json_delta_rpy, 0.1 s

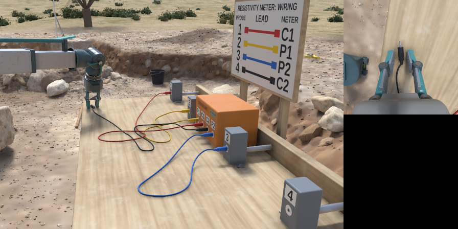R 646 486 19, -9 33 -94, 97 25 -1, 28. Base. Camera 654 -941 411, 23 92 -30, 97 -24 0

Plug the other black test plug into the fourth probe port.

{"arm": {"position": {"x": -0.4, "y": -0.4, "z": 0.2}, "grip": 0.00}}
